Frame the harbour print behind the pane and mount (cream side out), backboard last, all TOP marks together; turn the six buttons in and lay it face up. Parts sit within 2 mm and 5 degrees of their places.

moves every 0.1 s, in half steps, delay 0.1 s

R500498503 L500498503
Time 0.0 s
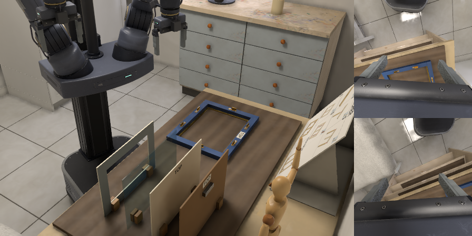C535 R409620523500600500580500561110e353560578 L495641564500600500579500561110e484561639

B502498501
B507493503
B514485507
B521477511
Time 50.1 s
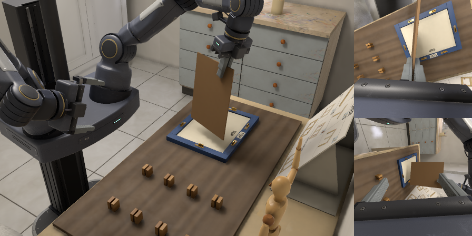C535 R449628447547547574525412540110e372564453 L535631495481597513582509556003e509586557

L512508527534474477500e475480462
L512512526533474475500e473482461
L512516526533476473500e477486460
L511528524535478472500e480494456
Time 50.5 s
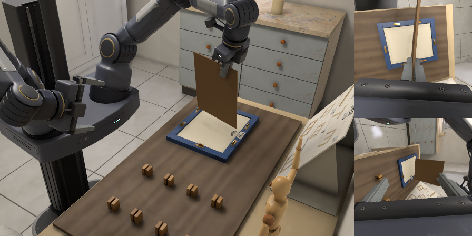C535 R449628447547547574525412540110e372564452 L538634501494593535569479569003e505582550

L510540520534480470500e483500453
L508552516535482468500e487508447
L507554514532484471500e494516449
L504546511524488478500
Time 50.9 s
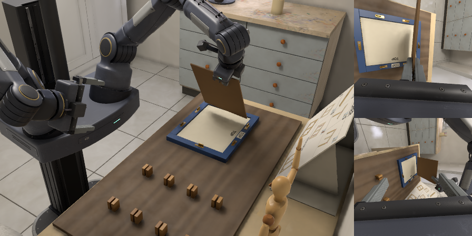C535 R449628447547547574525412540110e372564452 L541643505507581558550447569003e501581541

L503532508515494484500
L500516506509498490500
L497504503e495504487
Le495500491
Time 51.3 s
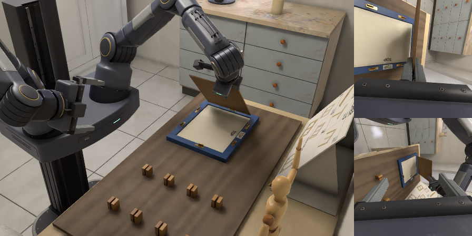C535 R449628447547547574525412540110e372564452 L541650506512574566541435565003e500584535

hold
hold
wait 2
L499500503
L500500504502498499500
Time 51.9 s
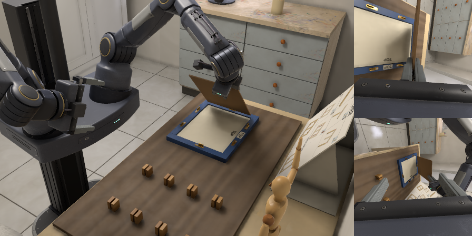C535 R449628447547547574525412540110e372564452 L541650506512574566541436565003e500584534

hold
hold
hold
L503506501502500506500
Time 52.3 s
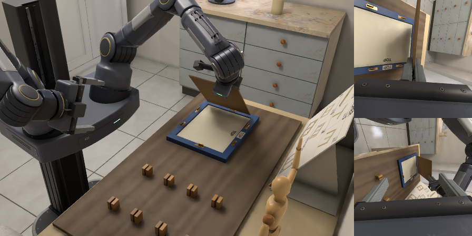C535 R449628447547547574525412540110e372564452 L541650506511574567540435565003e500584534

L506514500505500509500
L507518502505500507500
L503512503
L503506503
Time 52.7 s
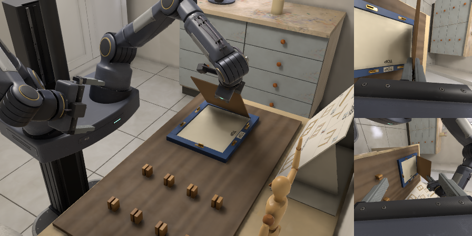C535 R449628447547547574525412540110e372564452 L543653506508573568543436563003e501587532

L504500500
L504498499
L502498499
L499498503499500498500
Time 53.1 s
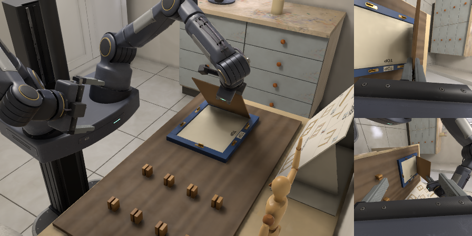C535 R449628447547547574525412540110e372564453 L544654506508573568543436563003e502588531

L496498506499500496500
L492500507498500494500
L492500507498500494500
L493502505
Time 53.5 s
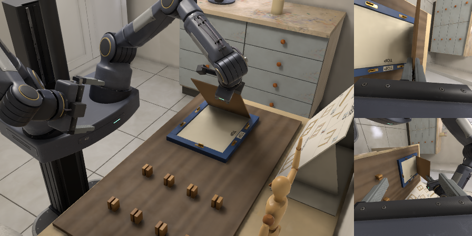C535 R449628447547547574525412540110e372564452 L543654506510573567541436564003e501586533

L497502503499500498540
L497502503500500500540
L500498504500500500540
L499498503500500500540
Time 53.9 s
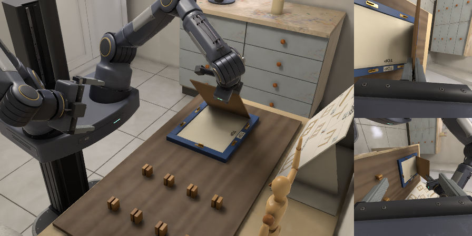C535 R449628447547547574525412540110e372564452 L542654507511574566541436565003e501585534

L499500503500500500540
L499500503500500500528
hold
L499498503
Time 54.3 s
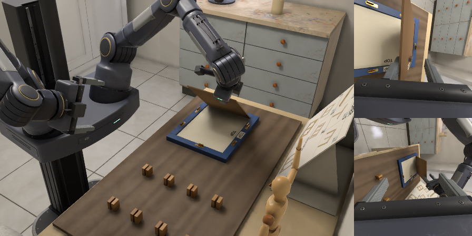C535 R449628447547547574525412540110e372564452 L542655507511574566541436565050e501585534

L497500499
L487506483
L477516468
L470530458
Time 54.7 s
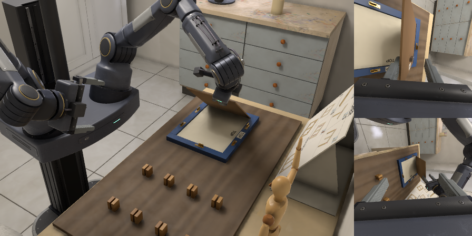C535 R449628447547547574525412540110e372564452 L541656504511574566541436565050e501586532

L467544452
L469552456
L473556461
L479556472
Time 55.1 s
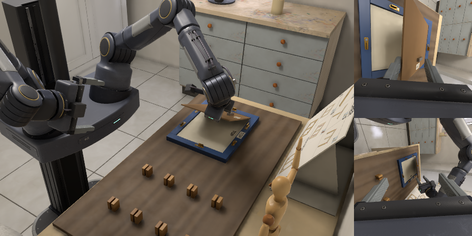C535 R449628447547547574525412540110e372564452 L534665495511574567541435565050e500592524

L485554482
L493546492
L494540496e511526490
L496536500
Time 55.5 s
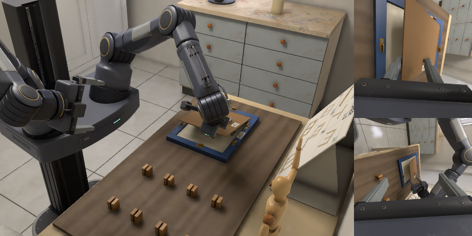C535 R449628447547547574525412540110e372564453 L532676491511574567541435565050e500598518

L498534501
L498532501
L497530499
L493518494
